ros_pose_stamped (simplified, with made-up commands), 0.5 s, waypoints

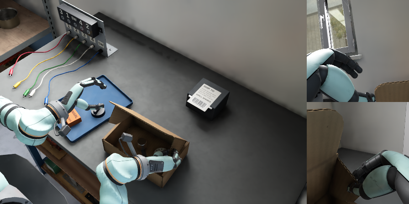R 460 -190 143, 78 24 -57, 35 -93 9, 0, tips 13 33 104, 19 45 105, 4 44 104. L 415 38 260, 77 -40 -50, -64 -45 -63, 40, tips 13 -13 104, 17 -66 105, 3 -66 105. Base. Camera 63 -451 928, 49 41 -76, 65 -76 1
right_pose: {position: {x: 0.4603, y: -0.1900, z: 0.1434}, orientation: {x: -0.868, y: -0.180, z: -0.461, w: 0.044}}
right_gripper: {position: 0.0000}
right_thumb: {thumb_x: 0.0126, thumb_y: 0.0334, thumb_z: 0.1043}
right_index: {index_x: 0.0185, index_y: 0.0446, index_z: 0.1049}
right_middle: {middle_x: 0.0042, middle_y: 0.0439, middle_z: 0.1036}
left_pose: {position: {x: 0.4147, y: 0.0379, z: 0.2597}, orientation: {x: -0.694, y: 0.518, z: -0.494, w: 0.084}}
left_gripper: {position: 0.0403}
left_thumb: {thumb_x: 0.0128, thumb_y: -0.0129, thumb_z: 0.1044}
left_index: {index_x: 0.0174, index_y: -0.0660, index_z: 0.1049}
left_middle: {middle_x: 0.0034, middle_y: -0.0655, middle_z: 0.1051}
base: {forward: 0.0000, left: 0.0000, turn_left: 0.000}

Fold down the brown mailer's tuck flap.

right_pose: {position: {x: 0.4604, y: -0.1898, z: 0.1407}, orientation: {x: -0.869, y: -0.184, z: -0.457, w: 0.044}}
right_thumb: {thumb_x: 0.0137, thumb_y: 0.0504, thumb_z: 0.0974}
right_index: {index_x: 0.0165, index_y: 0.0306, index_z: 0.0989}
right_middle: {middle_x: 0.0042, middle_y: 0.0439, middle_z: 0.1046}
left_pose: {position: {x: 0.4089, y: -0.0189, z: 0.2665}, orientation: {x: -0.568, y: 0.644, z: -0.489, w: 0.153}}
left_gripper: {position: 0.0407}
left_thumb: {thumb_x: 0.0130, thumb_y: -0.0130, thumb_z: 0.1046}
left_index: {index_x: 0.0174, index_y: -0.0666, index_z: 0.1048}
left_middle: {middle_x: 0.0033, middle_y: -0.0657, middle_z: 0.1051}
base: {forward: -0.0001, left: 0.0001, turn_left: 0.000}
